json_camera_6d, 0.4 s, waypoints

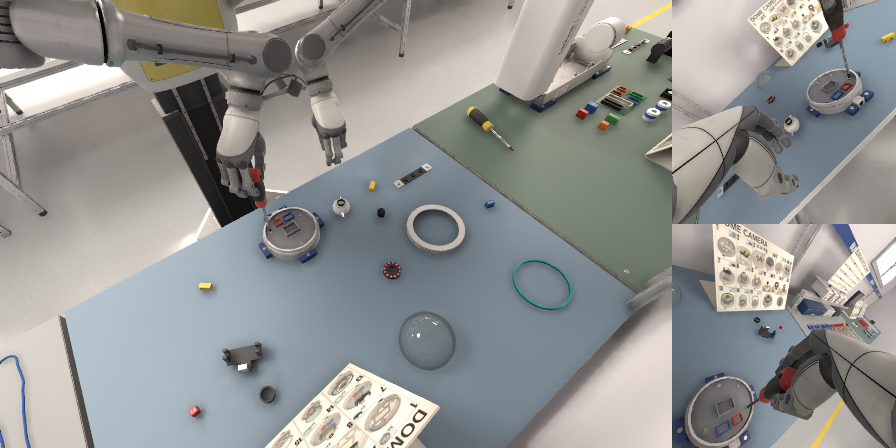R -165 -83 691, 4 60 80, -32 77 -56, 26, tips 15 28 134, 25 70 135, 7 71 136, -11 65 132. L -22 -187 893, 4 59 81, -40 -73 55, 42, tips 14 -22 134, 26 -80 135, 7 -80 135, -11 -44 71. Base. Camera 705, -4 -59 -81
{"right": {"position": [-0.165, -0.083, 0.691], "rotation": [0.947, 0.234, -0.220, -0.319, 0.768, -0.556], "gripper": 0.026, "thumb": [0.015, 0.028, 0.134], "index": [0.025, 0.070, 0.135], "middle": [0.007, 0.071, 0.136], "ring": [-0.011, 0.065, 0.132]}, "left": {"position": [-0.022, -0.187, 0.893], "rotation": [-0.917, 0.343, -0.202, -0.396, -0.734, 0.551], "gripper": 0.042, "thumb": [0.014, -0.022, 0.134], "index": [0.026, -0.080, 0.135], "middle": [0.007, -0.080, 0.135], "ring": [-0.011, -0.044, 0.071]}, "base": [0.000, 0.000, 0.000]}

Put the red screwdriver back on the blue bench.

{"right": {"position": [-0.165, -0.086, 0.688], "rotation": [0.947, 0.234, -0.221, -0.319, 0.768, -0.555], "gripper": 0.011, "thumb": [0.014, 0.047, 0.129], "index": [0.023, 0.057, 0.132], "middle": [0.007, 0.066, 0.134], "ring": [-0.011, 0.065, 0.132]}, "left": {"position": [-0.022, -0.188, 0.893], "rotation": [-0.917, 0.344, -0.201, -0.396, -0.734, 0.551], "gripper": 0.042, "thumb": [0.014, -0.022, 0.134], "index": [0.026, -0.079, 0.135], "middle": [0.007, -0.079, 0.135], "ring": [-0.011, -0.044, 0.071]}, "base": [0.000, 0.000, 0.000]}
